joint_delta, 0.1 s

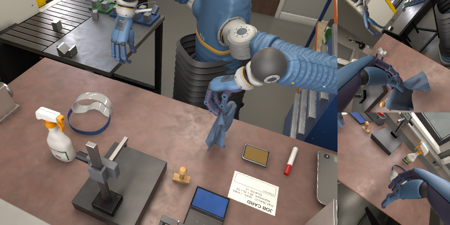R joints 129 5 -91 90 -76 76 -135, 585 267 202, -20 -18 -96, 70 66 -27, 39, tips 15 15 144, 23 68 142, 6 68 142, -10 69 138. L joints 77 114 -44 116 132 -80 -39, 389 622 182, -2 3 -100, -64 77 4, 2, tips 14 -25 145, 22 -41 142, 5 -41 142, -11 -42 137. Torso joints 220. Camera 782 1090 769, -28 -63 -73, -93 37 4

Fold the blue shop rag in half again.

R500500500500500500500501t500499500i500501499m500500501r500500500 L500501500500500500500498t501486500i498508496m500504498r500500500
